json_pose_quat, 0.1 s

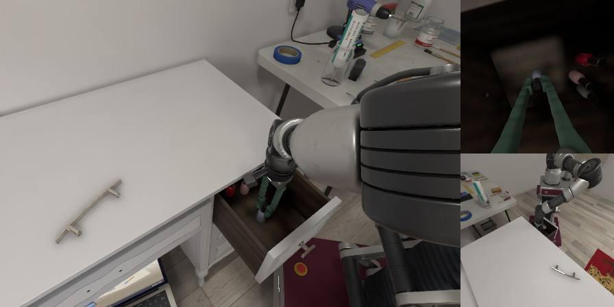R 454 -105 62, 0 0 -100, 71 -71 -1, 15. Camera 562 279 671, 1 -68 -73, -99 -12 9
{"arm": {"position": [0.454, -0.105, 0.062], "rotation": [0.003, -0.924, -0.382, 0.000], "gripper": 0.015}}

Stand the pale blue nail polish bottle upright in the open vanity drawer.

{"arm": {"position": [0.455, -0.105, 0.059], "gripper": 0.000}}
